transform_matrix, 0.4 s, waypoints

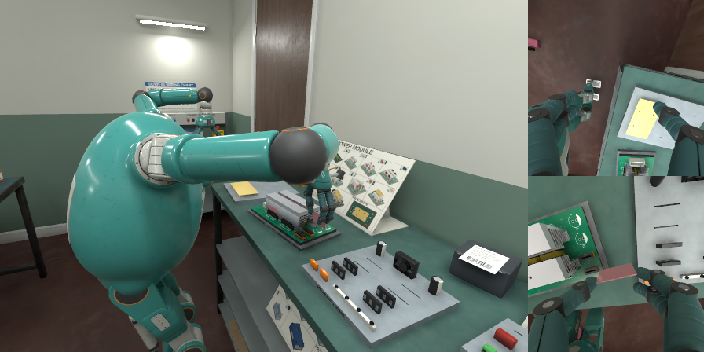R 430 -292 136, 7 1 -100, -7 -100 -1, 51, tips 0 -35 146, 12 35 147, -12 32 147. L 267 403 219, -1 0 -100, 99 15 -1, 105, tips 0 62 145, 12 -61 147, -12 -61 147. Base. Camera -19 -864 482, 41 86 -31, 91 -42 2
right matrix: 0.995 -0.073 0.068 0.430 -0.074 -0.997 0.007 -0.292 0.067 -0.012 -0.998 0.136; gripper: 0.051; thumb: 0.000 -0.035 0.146; index: 0.012 0.035 0.147; middle: -0.012 0.032 0.147
left matrix: -0.153 0.988 -0.011 0.267 0.988 0.153 0.001 0.403 0.002 -0.011 -1.000 0.219; gripper: 0.105; thumb: 0.000 0.062 0.145; index: 0.012 -0.061 0.147; middle: -0.012 -0.061 0.147
base: 0.000 0.000 0.000

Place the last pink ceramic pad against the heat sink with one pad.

right matrix: 0.984 -0.010 0.179 0.395 -0.015 -1.000 0.024 -0.161 0.178 -0.027 -0.984 0.145; gripper: 0.048; thumb: 0.000 -0.033 0.145; index: 0.012 0.033 0.147; middle: -0.012 0.032 0.146
left matrix: -0.153 0.988 -0.010 0.267 0.988 0.153 0.001 0.403 0.002 -0.010 -1.000 0.220; gripper: 0.106; thumb: 0.000 0.061 0.145
